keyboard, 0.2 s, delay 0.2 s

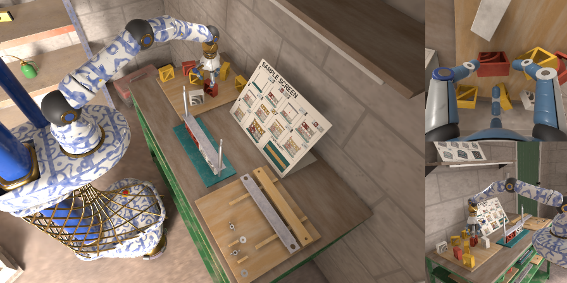R -11 886 1010, -2 100 9, -25 -9 96, 65, tips 0 -41 147, 35 20 146, -35 20 147. Base. Camera 992, 0 81 58, 100 0 0

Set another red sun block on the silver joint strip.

> f6 s3
